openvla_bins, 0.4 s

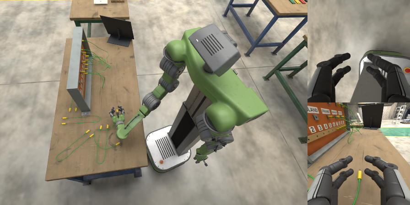R -299 56 1327, -31 -65 69, 95 -23 22, 28, tips 18 -22 146, 18 22 146, -18 22 146, -18 -21 147. L 432 519 1524, 22 48 85, -90 43 -1, 40, tips 18 28 147, 18 -28 147, -18 -28 147, -18 28 147. Base. Camera 2112, 8 -49 -87

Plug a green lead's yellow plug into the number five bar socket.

127 141 150 129 126 123 35 128 131 127 128 124 127 128 124 127 128 132 127 128 128 128 128 128 128 82 128 128 128 128 128 128 128 128 128 128 128 128 128 128 128
